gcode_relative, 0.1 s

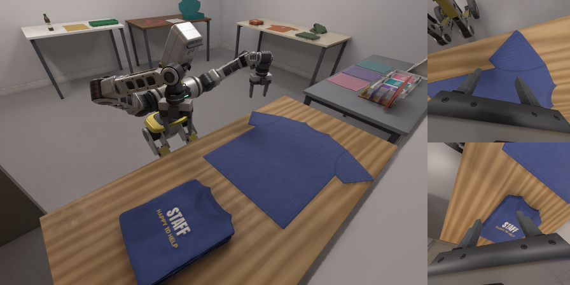R 443 -241 1073, 11 -7 -99, 74 67 3, 75. L 353 355 989, 0 -1 -100, 47 88 0, 74. Base. Camera 972 -550 1540, -56 51 -65, 66 75 2

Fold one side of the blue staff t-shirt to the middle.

T1 G91 G1 X-1.4 Y16.5 Z-9.8 A0.6 B0.4 C-3.0 S70.0
T2 G91 G1 X-4.2 Y6.8 Z-5.6 A0.3 B0.1 C-2.6 S69.0
